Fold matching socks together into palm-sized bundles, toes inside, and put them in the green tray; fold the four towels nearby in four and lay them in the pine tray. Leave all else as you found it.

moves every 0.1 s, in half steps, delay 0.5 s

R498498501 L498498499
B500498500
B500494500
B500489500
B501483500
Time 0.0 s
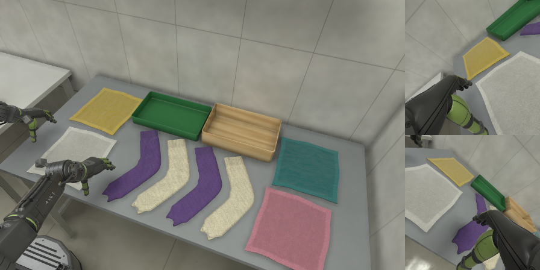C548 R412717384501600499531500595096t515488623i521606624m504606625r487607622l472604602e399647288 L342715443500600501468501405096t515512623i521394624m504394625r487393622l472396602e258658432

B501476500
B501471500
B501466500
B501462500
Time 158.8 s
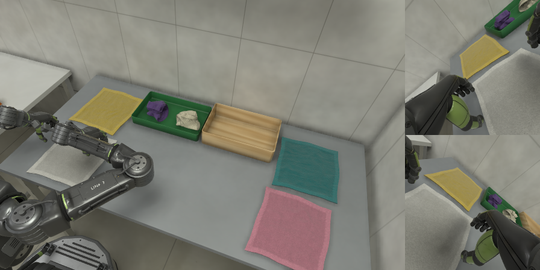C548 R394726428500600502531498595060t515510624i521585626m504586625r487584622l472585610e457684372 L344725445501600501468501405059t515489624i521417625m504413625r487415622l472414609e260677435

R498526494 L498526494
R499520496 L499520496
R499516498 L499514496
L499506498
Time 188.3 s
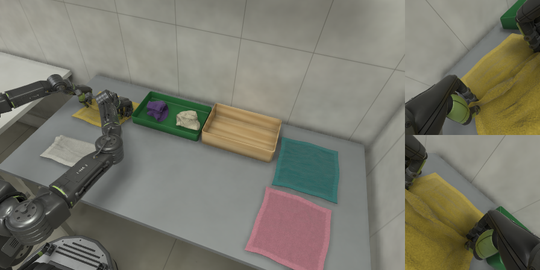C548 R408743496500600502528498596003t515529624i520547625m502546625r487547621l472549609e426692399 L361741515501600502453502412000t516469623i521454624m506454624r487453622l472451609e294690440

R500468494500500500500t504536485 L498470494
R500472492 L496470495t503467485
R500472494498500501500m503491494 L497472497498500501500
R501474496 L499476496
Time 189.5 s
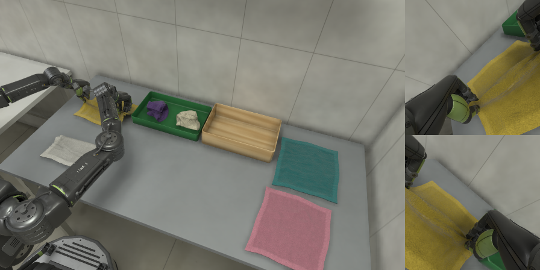C548 R408734495500600500528500596003t515530624i521547625m502547625r487547621l472549609e427687398 L361732515500600500453500412000t516467624i521452625m503455624r487453622l472451609e294685440

R497446488500498500500 L497446488500498500500
R495442483 L493442483
R496440478500498500500e512464492 L492442477500498500500
R495442474e512466492 L492442471
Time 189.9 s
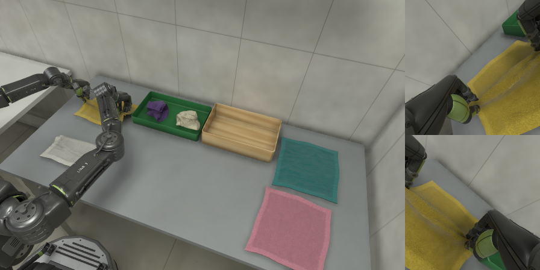C548 R408734495500600500528500596003t515530624i521547625m502547625r487547621l472549609e428687398 L361732515500600500453500412000t516467624i521452625m503455624r487453622l472451609e294685440

R493446469498498499500 L490446465498498501500
R490452463494496500500 L488452460494498502500
R488456460494496502500 L485454456493496504500
R487464454492498502500 L484462451493496504500
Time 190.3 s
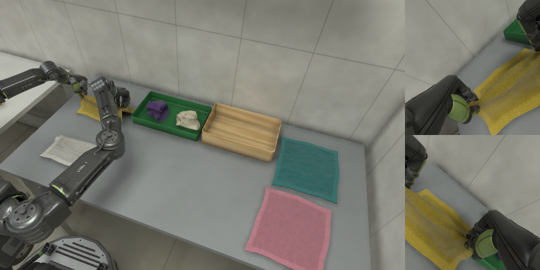C548 R408724493500600500527500596003t515530624i521547625m502547625r487547621l472549609e429683397 L360722512500600500453500412000t516467624i521452625m503455624r487453622l472451609e291680440

R486470450492498502500 L483470447493498504500
R486476450492498502500 L482476445492498502500
R485486446492496502500 L484484442492498502500
R484492444492496500500 L483490440493498504500
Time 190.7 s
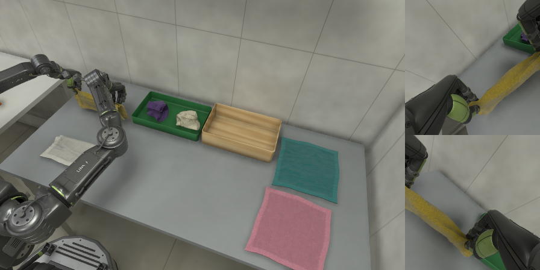C548 R406713487500600498526502597003t515530624i521547625m502547625r487547621l472549609e433676395 L358711505500600499455499411000t516467624i521452625m503455624r487453622l472451609e286675440

R484498444490498501500e517492487 L483496440493498504500
R485500446490498503500 L482500443491498505500
R486502452492498502500 L483502449
R487504456492500502500 L487504454492500502500
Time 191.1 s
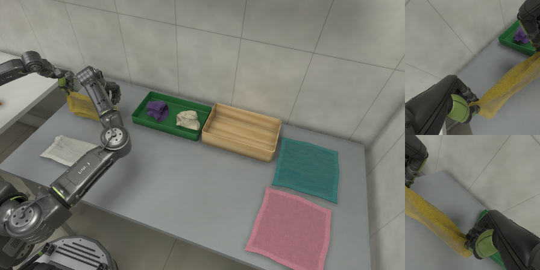C548 R403706477498600493524507597003t515530624i521547625m502547625r487547621l472549609e437673392 L355705494497600494457493410000t516467624i521452625m503455624r487453622l472451609e279670439

R489504462494500502500 L489502462492500502500
R491504467496498501500 L489502468
R495502481 L492500479
R498498492498500501500 L498498492498500501500
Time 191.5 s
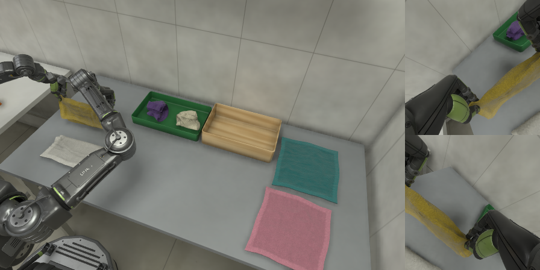C548 R399705466497599488522513597002t515529624i521547625m502547625r487547621l472549609e442672388 L351704482495599489459488410000t516467624i521452625m503455624r487453622l472451609e273668437

hold
R502498499
L499500498
hold
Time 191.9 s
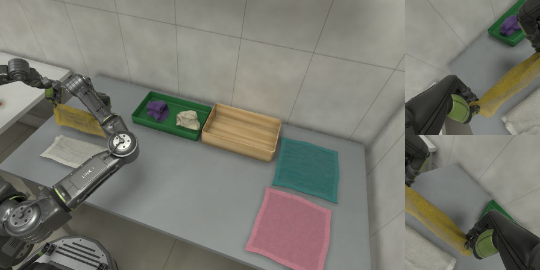C548 R397707457496599484521516596002t515529624i521547624m502547625r487547621l472549609e445673386 L348705473493599485459483410000t516467624i521452625m503455624r487453622l472451609e269668437

hold
hold
hold
hold
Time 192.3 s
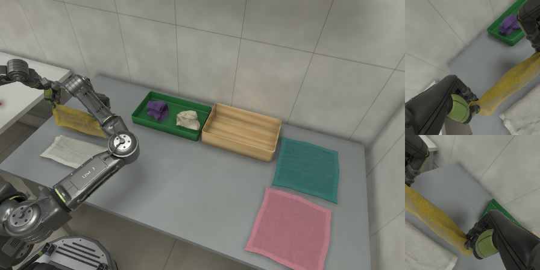C548 R397707457496598483521517596002t515529625i521547624m502547625r487547621l472549609e445673385 L348705473493598484459483410000t516467624i521452625m503455624r487453622l472451609e268668436

hold
hold
R499498498
hold
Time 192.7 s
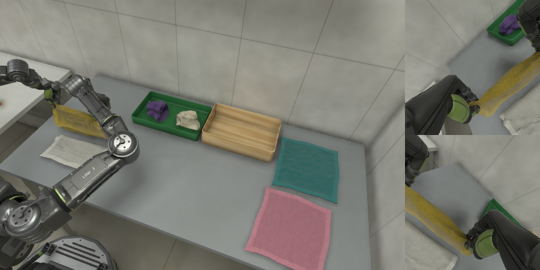C548 R397707457496598483521517596002t515529625i521547624m502547625r487547621l472549609e445673385 L348705472493598484459483410000t516467624i521452625m503455624r487453622l472451609e268669437

hold
hold
hold
hold
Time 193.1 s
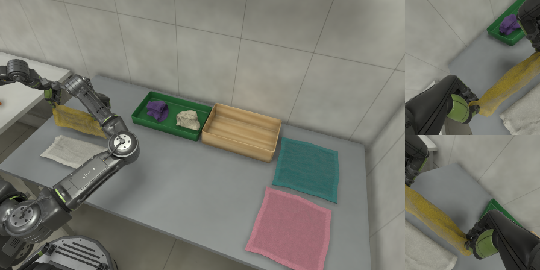C548 R397707457496598483521517596002t515529625i521547624m502547625r487547621l472549609e445673385 L348705472493598484459483410000t516467624i521452625m503455624r487453622l472451609e268669437

hold
hold
hold
hold
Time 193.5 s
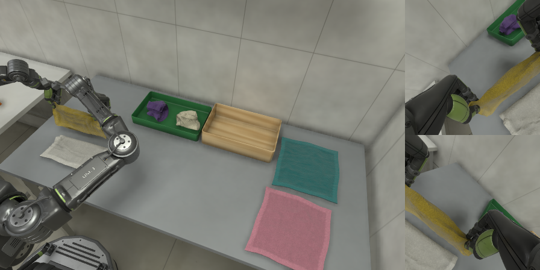C548 R397707457496598483521517596002t515529625i521547624m502547625r487547621l472549609e445673386 L348705472493598484459483410000t516467624i521452625m503455624r487453622l472451609e268669437

hold
hold
hold
hold
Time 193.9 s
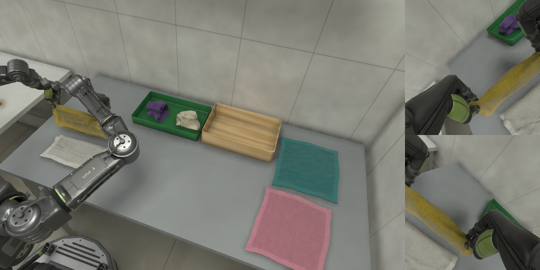C548 R396707457496598483521517596002t515529625i521547624m502547625r487547621l472549609e445673386 L348705472493598484459483410000t516467624i521452625m503455624r487453622l472451609e268669437

hold
hold
hold
hold
